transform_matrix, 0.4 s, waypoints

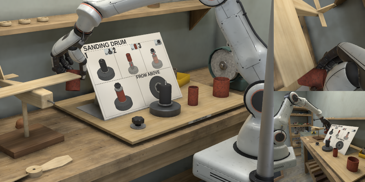R 711 254 193, 14 -37 -92, 86 51 -7, 43, tips 21 36 176, 30 102 178, 6 98 177, -18 96 173, -39 98 155. Base. Camera -655 1157 660, 71 -63 -31, -66 -75 0
matrix: -0.490 0.860 0.144 0.711 0.778 0.506 -0.374 0.254 -0.394 -0.071 -0.916 0.193; gripper: 0.043; thumb: 0.021 0.036 0.176; index: 0.030 0.102 0.178; middle: 0.006 0.098 0.177; ring: -0.018 0.096 0.173; little: -0.039 0.098 0.155
base: 0.000 0.000 0.000

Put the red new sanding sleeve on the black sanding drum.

matrix: -0.332 0.920 0.209 0.652 0.665 0.386 -0.639 0.220 -0.669 -0.073 -0.740 0.267; gripper: 0.028; thumb: 0.023 0.058 0.170; index: 0.029 0.085 0.174; middle: 0.005 0.093 0.176; little: -0.039 0.099 0.155
